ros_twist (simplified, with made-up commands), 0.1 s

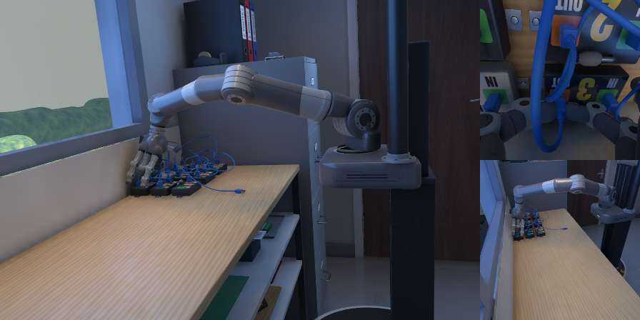R 829 37 46, 27 11 -96, -6 99 10, 6, tips 0 -15 157, 30 97 176, 0 14 159, -30 94 176. Base. Camera -11 1330 378, 33 -92 -19, -94 -32 -9

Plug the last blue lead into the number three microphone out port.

twist: {linear: {x: -0.001, y: 0.012, z: 0.011}, angular: {x: 0.00, y: 0.00, z: 0.00}}
gripper: {position: 0.000}
thumb: {thumb_x: 0.000, thumb_y: 0.000, thumb_z: 0.000}
index: {index_x: 0.000, index_y: 0.000, index_z: 0.000}
middle: {middle_x: 0.000, middle_y: 0.000, middle_z: 0.000}
ring: {ring_x: 0.000, ring_y: 0.000, ring_z: 0.000}
cmd_vel: {linear: {x: 0.000, y: 0.000}, angular: {z: 0.00}}
